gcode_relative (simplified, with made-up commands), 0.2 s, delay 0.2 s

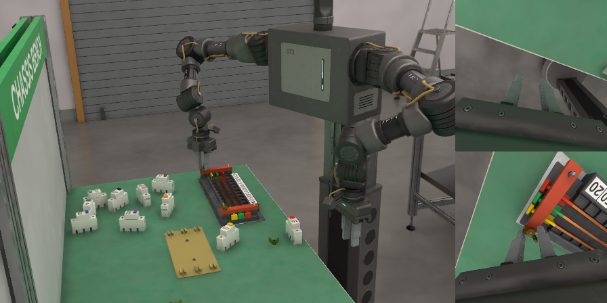R 228 -466 69, 0 0 -100, -35 94 0, 24. L 351 381 142, 0 0 -100, -30 -95 0, 31. Base. Camera 1395 1198 895, -57 -74 -35, -78 63 -4

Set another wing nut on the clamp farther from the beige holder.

T1 G91 G1 X0.3 Y2.0 Z27.3 A0.0 B0.0 C0.2 S23.6
